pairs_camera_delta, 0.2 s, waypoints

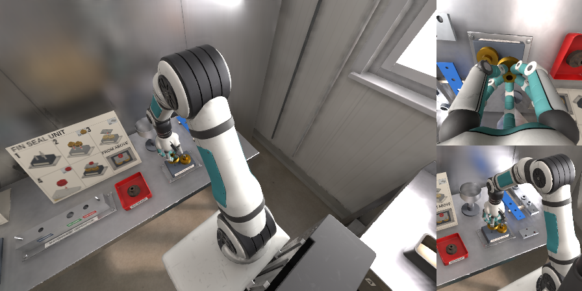R -221 46 863, 0 63 77, -96 -21 17, 19, tips 0 -18 146, 17 -5 146, 10 14 146, -10 14 146, -15 -5 146. Camera 831, 0 -63 -77

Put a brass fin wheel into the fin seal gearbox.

position x=+1 y=+4 z=+3 grip=-15 thumb thumb_x=+0 thumb_y=+22 thumb_z=-14 index index_x=-30 index_y=+11 index_z=-23 middle middle_x=-16 middle_y=-28 middle_z=-24 ring ring_x=+15 ring_y=-27 ring_z=-22 little little_x=+29 little_y=+11 little_z=-23
